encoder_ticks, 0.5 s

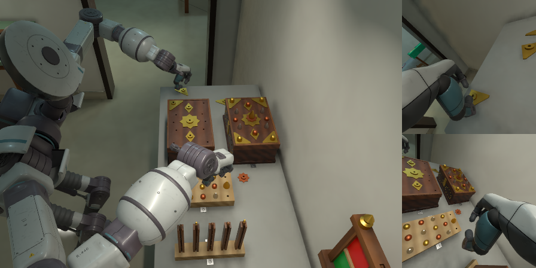R joints 157 63 -112 116 -83 54 -166, 699 -215 241, 0 0 -100, 78 63 0, 13, tips 24 34 133, 26 82 135, 9 54 93. L joints 110 89 -86 125 46 -83 96, 597 535 33, -1 0 -100, -59 -80 1, 13, tips 24 -35 133, 26 -82 135, 9 -54 93. Torso joints 290. Base. Camera 587 -807 1130, 6 66 -74, 100 -6 2
3837,2765,774,3370,1101,2657,162,13,24,34,133,26,82,135,9,54,93,3305,3057,1072,3473,2576,1098,3137,13,24,-35,133,26,-82,135,9,-54,93,290,0,0,2048

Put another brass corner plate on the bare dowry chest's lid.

3837,2765,774,3370,1101,2658,162,13,25,34,133,26,82,135,9,54,93,3278,3052,1059,3468,2548,1121,3160,13,24,-35,133,26,-82,135,9,-54,93,290,0,0,2048
